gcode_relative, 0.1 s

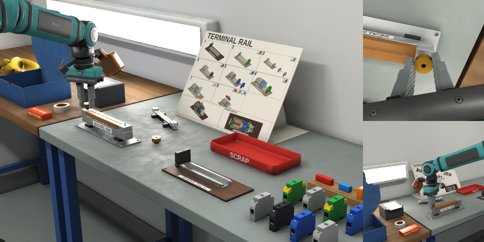R 651 -33 76, 0 0 -100, 15 99 0, 25. Camera -1008 -910 635, 90 30 -32, 31 -95 -3

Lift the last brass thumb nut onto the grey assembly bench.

G91 G1 X0.0 Y0.0 Z0.0 A-0.1 B0.0 C12.0 S0.3
